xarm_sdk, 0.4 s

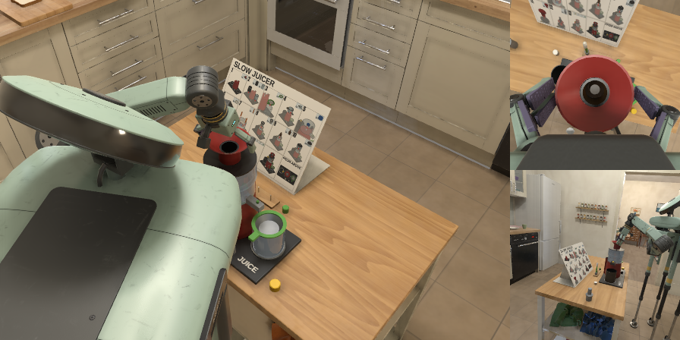R 571 -71 320, 38 -12 -92, -28 -96 1, 120. Base. Camera -307 -308 1100, 70 14 -70, 19 -98 -1
arm.set_servo_cartesian([571.2, -71.1, 319.7, 179.7, -23.2, -16.4])
arm.set_gripper_position(850)
base.move(0.0, 0.0, 0.0)

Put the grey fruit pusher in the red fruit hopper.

arm.set_servo_cartesian([572.6, -72.8, 355.9, 179.9, -22.0, -16.5])
base.move(0.1, 0.1, 0.0)
